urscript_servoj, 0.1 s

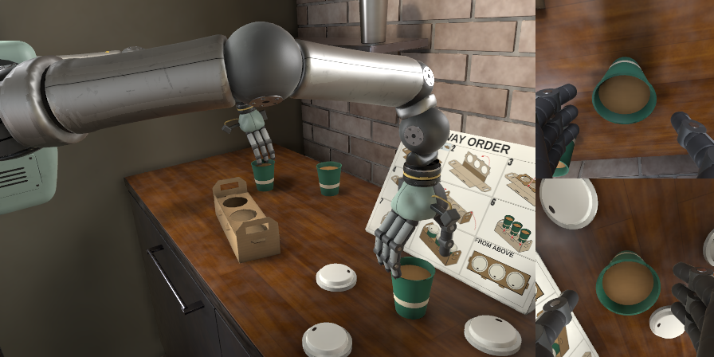R joints 102 44 -124 55 -73 22 -61, 624 -490 1024, 0 0 -100, -95 30 0, 98, tips 0 -59 145, 23 57 147, 0 57 147, -23 57 146. L joints 90 11 -102 25 -73 11 -1, 765 234 1029, 19 -6 -98, 30 95 0, 97, tips 0 58 145, 23 -57 147, 0 -56 146, -23 -56 146. Torso joints 842. Base. Camera 47 -909 1452, 51 78 -36, 82 -57 -8
servoj([1.7795, 0.7667, -2.1662, 0.9575, -1.2740, 0.3797, -1.0649]) # right
rq_move(57) # right
set_thumb([0.000, -0.059, 0.145]) # right
set_index([0.023, 0.057, 0.147]) # right
set_middle([0.000, 0.057, 0.147]) # right
set_ring([-0.023, 0.057, 0.146]) # right
servoj([1.5757, 0.2000, -1.7727, 0.4437, -1.2800, 0.1883, -0.0147]) # left
rq_move(59) # left
set_thumb([0.000, 0.058, 0.145]) # left
set_index([0.023, -0.057, 0.147]) # left
set_middle([0.000, -0.056, 0.146]) # left
set_ring([-0.023, -0.056, 0.146]) # left
set_torso([0.842])
set_base([0.000, 0.000, 0.0000])

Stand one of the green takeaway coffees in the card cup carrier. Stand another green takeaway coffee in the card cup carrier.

servoj([1.7691, 0.7739, -2.1516, 0.9929, -1.2623, 0.3525, -1.0301]) # right
rq_move(56) # right
set_thumb([0.000, -0.057, 0.145]) # right
set_ring([-0.023, 0.056, 0.146]) # right
servoj([1.5589, 0.1978, -1.7727, 0.4415, -1.2642, 0.1840, -0.0126]) # left
set_thumb([0.000, 0.056, 0.145]) # left
set_base([0.000, 0.000, 0.0001])
